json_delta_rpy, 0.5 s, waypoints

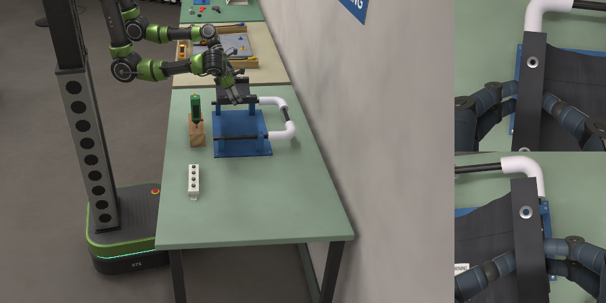R 537 -316 241, 44 -9 -89, -17 -99 1, 21, tips 0 -19 129, 12 19 130, -12 19 130. L 584 -26 198, 45 -9 -89, -18 -98 1, 21, tips 0 18 145, 12 -20 146, -12 -20 146. Base. Camera 150 -1791 1049, 18 80 -57, 97 -23 -1

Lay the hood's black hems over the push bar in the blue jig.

{"right": {"position": {"x": -0.7, "y": -4.5, "z": -0.9}, "rotation": {"roll": 0.3, "pitch": -0.1, "yaw": 0.0}, "grip": 0.05, "thumb": {"thumb_x": 0.0, "thumb_y": 9.7, "thumb_z": -4.9}, "index": {"index_x": 0.0, "index_y": -7.8, "index_z": -2.8}, "middle": {"middle_x": 0.0, "middle_y": -7.8, "middle_z": -2.8}}, "left": {"position": {"x": -0.7, "y": -4.3, "z": 0.5}, "rotation": {"roll": 0.3, "pitch": -0.1, "yaw": 0.0}, "grip": 0.05, "thumb": {"thumb_x": 0.0, "thumb_y": -13.3, "thumb_z": -5.0}, "index": {"index_x": 0.0, "index_y": 13.7, "index_z": -4.8}, "middle": {"middle_x": 0.0, "middle_y": 13.7, "middle_z": -4.8}}, "base": {"forward": -0.1, "left": -1.0, "turn_left": 0.0}}
